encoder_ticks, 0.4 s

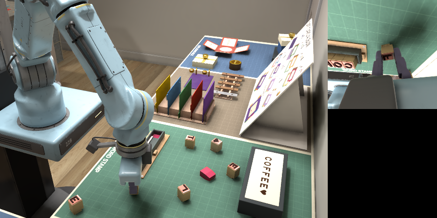R joints 36 36 14 110 -25 42 -46, 495 -212 30, 0 0 -100, 36 -93 0, 23. Torso joints 462. Camera 761 -715 563, -31 80 -52, 93 36 0
2462,2455,2208,3295,1768,2525,1527,23,462

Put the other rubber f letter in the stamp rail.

2457,2437,2208,3295,1774,2544,1535,0,462
